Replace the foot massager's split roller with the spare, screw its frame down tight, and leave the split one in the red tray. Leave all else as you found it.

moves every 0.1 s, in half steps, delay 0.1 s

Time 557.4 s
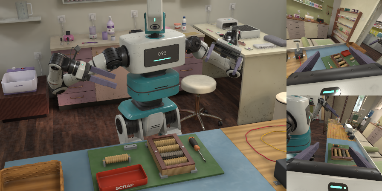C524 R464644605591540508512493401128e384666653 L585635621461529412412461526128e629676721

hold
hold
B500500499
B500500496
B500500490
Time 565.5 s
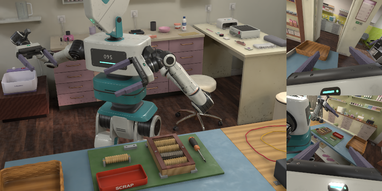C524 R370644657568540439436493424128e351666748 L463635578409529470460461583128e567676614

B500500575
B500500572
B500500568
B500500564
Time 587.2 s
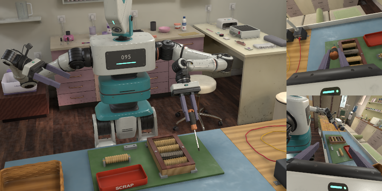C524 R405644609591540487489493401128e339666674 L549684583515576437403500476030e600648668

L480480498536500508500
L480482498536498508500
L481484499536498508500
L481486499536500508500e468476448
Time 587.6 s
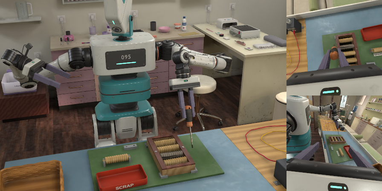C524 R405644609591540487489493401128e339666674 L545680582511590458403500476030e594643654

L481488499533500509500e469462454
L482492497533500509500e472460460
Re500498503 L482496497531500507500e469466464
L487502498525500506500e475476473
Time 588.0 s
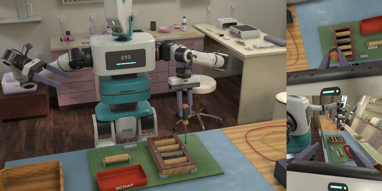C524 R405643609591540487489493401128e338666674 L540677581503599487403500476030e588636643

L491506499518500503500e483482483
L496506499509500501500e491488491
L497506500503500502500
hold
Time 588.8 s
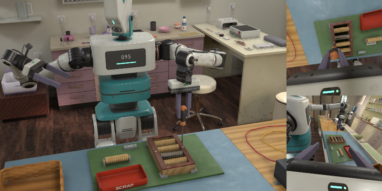C524 R405644609591540487489493401128e339666674 L538679581500600499403500477030e583632638

L505510486500536500500e497488498
L503504495499556502500
L501500498499564502500
L500500500500564500500
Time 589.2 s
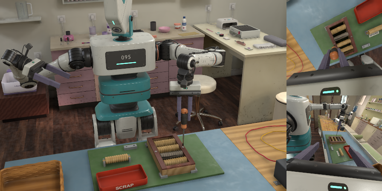C524 R405644609591540487489493401128e339666674 L539681579500600500400500509030e583629638

L500506500501552498500
L500512500500536500500
L500514500500518500500
L500514500500498500500
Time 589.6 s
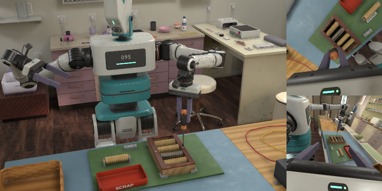C524 R405644609591540487489493401128e338666674 L539682579500600500410500543030e583631638

L500514500500454500500
L500514500500414500500e502500501
L502514501500396500500e502498501
L502514501500392500500e502502501
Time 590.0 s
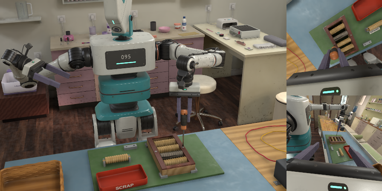C524 R405644609591540487489493401128e339666674 L539683579500600500400500502030e583631638

L502512501500392500500e502504501
L500512500500392500500e500500500
L500512500500390500500e504500505
L501510498500390500500e502504501
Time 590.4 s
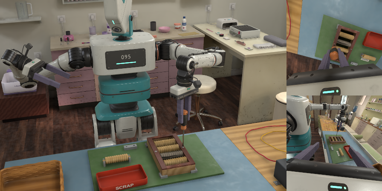C524 R405644609591540487489493401128e339666674 L539683579500600500430500429030e583630638

L501512498500392500500e502504501
L500512500499392502500e502500501
L500512500500392500500e502504501
L501512498500392500500e500500500
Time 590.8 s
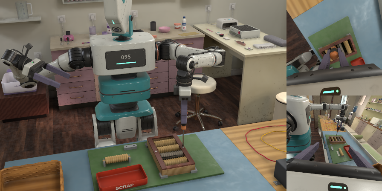C524 R405644609591540487489493401128e339666674 L539683579500600500504500400030e583630638

L501512498500392500500e500498500
L501512498499392502500
L501512498500392500500
L501512498500392500500
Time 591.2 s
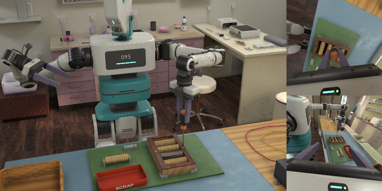C524 R405644609591540487489493401128e339666674 L539683579500600500575500434030e583629638

L501512498500392500500e502502501
L501512498500390500500e504494505
L501512498500390500500
L501512498500392500500
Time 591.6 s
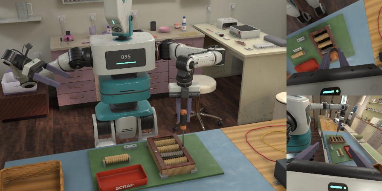C524 R405644609591540487489493401128e339666674 L539682579500600500599500510030e583628638

L503512500500392500500
L503512500499392502500
L503512500500392500500e502500501
L501510498500392500500e500498500
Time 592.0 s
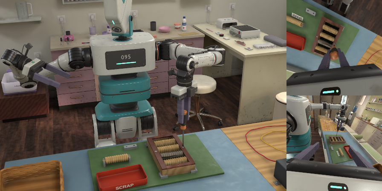C524 R405644609591540487489493401128e339666674 L539682579500600500561500579030e583628638

L503512500500392500500e502500501
L503512500500392500500e504496505
L503512500500392500500
L503512500500398500500
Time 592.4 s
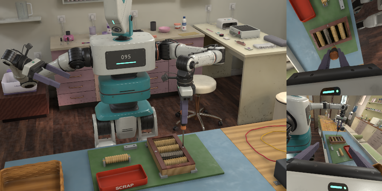C524 R405644609591540487489493401128e339666674 L539682579500600500485500599030e583627638

L503512500500436500500
hold
L502512501500494500500
hold
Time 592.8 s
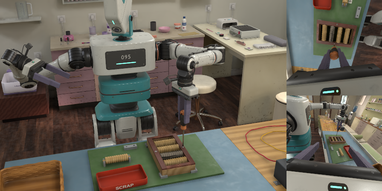C524 R405644609591540487489493401128e338666674 L539682579500600500449500586030e583627638

hold
L501500498500506500500
L501490498500520500500
L500488500500554500500
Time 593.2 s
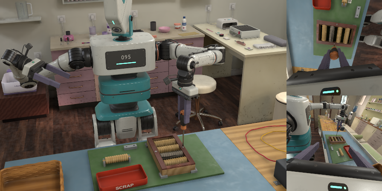C524 R405644609591540487489493401128e338666674 L539682579500600500453500588030e583627639

L499494502500588500500
L499500502501604498500e498498499
L498500499500608500500
L498500499500608500500
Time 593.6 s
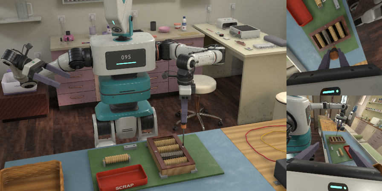C524 R405644609591540487489493401128e338666674 L539681579500600500518500598030e583627638

L500502500500608500500
L499500502500608500500e500500500
L499500502500608500500
L500498500500608500500
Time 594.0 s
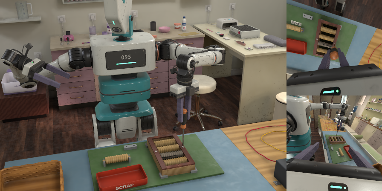C524 R405644609591540487489493401128e338666674 L539681579500600500585500553030e583628638

L502500501500608500500
L502502501498608499500e502502501
L500500500498608499500
L500498500500608500500
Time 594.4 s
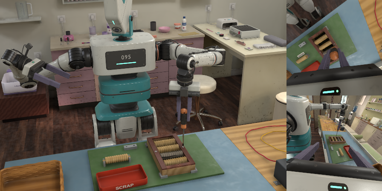C524 R405644609591540487489493401128e339666674 L539681579500600500596500473030e583629638

L500500500501608498500e498498499
L502500501500608497500
L500500503500608500500
L502500501500608500500
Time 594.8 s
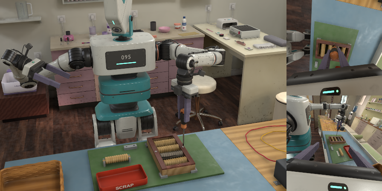C524 R405644609591540487489493401128e338666674 L539681579501600500545500411030e583629638

L501500498500608500500e500498500
L500500500500608500500
L500500500500608500500
L501500498500608500500
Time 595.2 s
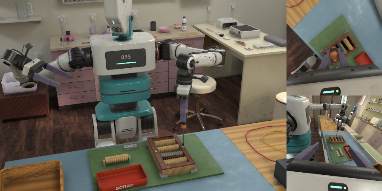C524 R405644609591540487489493401128e339666674 L539681579500600500464500407030e583629638

L501502498500604500500
L500510500500576500500e500500500
L500516500500536500500
L500510500500476500500
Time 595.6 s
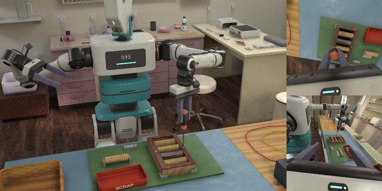C524 R405644609591540487489493401128e338666674 L539682579500600500415500447030e583630638

L502508501500422500500
L500508500500400500500
L500508500500396500500
L500508500500394500500e502500501
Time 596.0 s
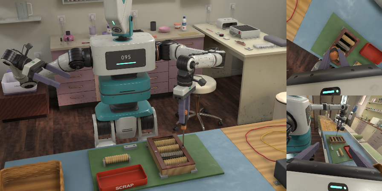C524 R405644609591540487489493401128e338666674 L539682579500600500456500410030e583631638

L500508500500394500500e500494500
L500508500500394500500e500498500
L500508500500394500500e500500500
L501508498500394500500e500498500
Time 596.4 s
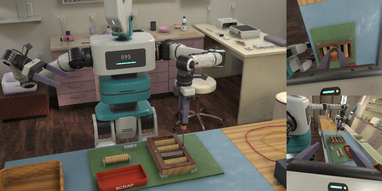C524 R405644609591540487489493401128e339666674 L539682579500600500523500403030e583630638

L501508498500394500500
L501508498500394500500
L501508498500394500500
L501508498500394500500
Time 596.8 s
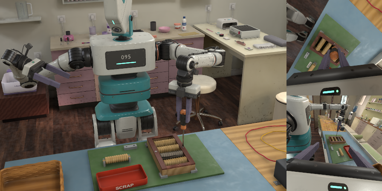C524 R405644609591540487489493401128e339666674 L539682579500600500590500457030e583630638

L501508498500394500500e500498500
L501508498500394500500e500496500
L501508498500394500500e500498500
L501508498500396500500e500500500
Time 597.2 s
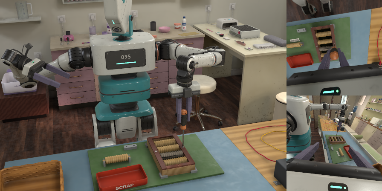C524 R405644609591540487489493401128e339666674 L539682579500600500594500535030e583629638

L501508498500396500500e500498500
L503508500500394500500e502500501
L503508500500394500500e502502501
L502508501500394500500e502502501
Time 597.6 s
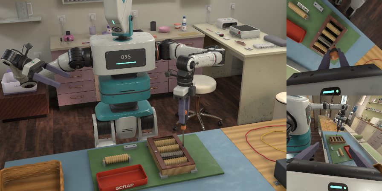C524 R405644609591540487489493401128e339666674 L539682579500600500541500591030e583628638

L502508501498394499500e502500501
L502508501500394500500e500496500
L503508500500402500500
L503508500500438500500
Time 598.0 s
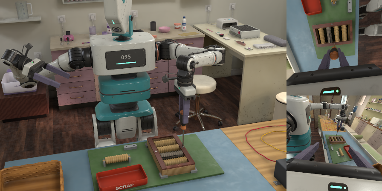C524 R405644609591540487489493401128e339666674 L539682579500600500465500594030e583628638

hold
hold
hold
L500498500500504500500
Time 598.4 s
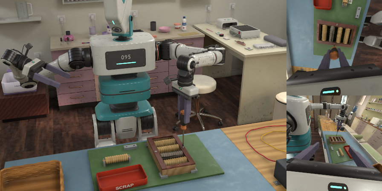C524 R405644609591540487489493401128e338666674 L539682579500600500449500586030e583628638

L500490500500518500500
L500490500500554500500
L498494499500590500500
L498498499501604498500e497496498
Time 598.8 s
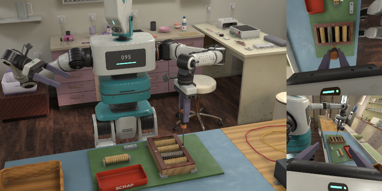C524 R405644609591540487489493401128e338666674 L539681579500600500477500597030e583627638

L500500500501606498500
L500500500500608500500
L499500502500608500500
L499500502500608500500
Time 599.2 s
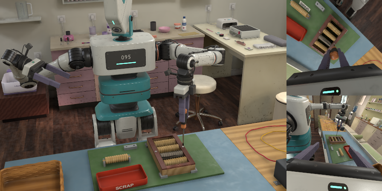C524 R405644609591540487489493401128e338666674 L539681579500600500556500583030e583628638

L500500500500608500500e500500500
L500500500500608500500
L500500500500608500500
L499502502500608500500e500500500
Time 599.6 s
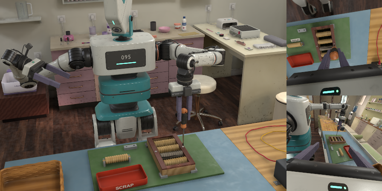C524 R405644609591540487489493401128e338666674 L539681579500600500599500515030e583629638

L499500502500608500500
L502498501498608499500
L502500501498608499500
L502500501500608500500e502502501
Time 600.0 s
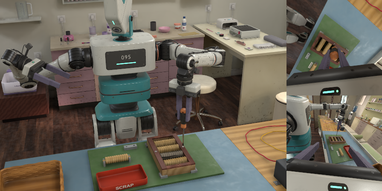C524 R405644609591540487489493401128e338666674 L539681579500600500577500437030e583629638

L500500500501608498500
L500500500500608500500
L500500500500608500500e500502500
L503500500500608500500
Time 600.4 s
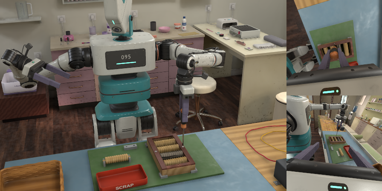C524 R405644609591540487489493401128e339666674 L539681579500600500505500400030e583630638

L501500498500608500500
L500500500500608500500e500498500
L500502500498604499500
L501510498498576499500
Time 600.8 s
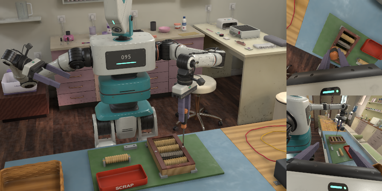C524 R405644609591540487489493401128e339666674 L539681579500600500430500428030e583630638

L500518500500536500500
L500512500500476500500
L500508500500424500500
L500508500500400500500e500500500
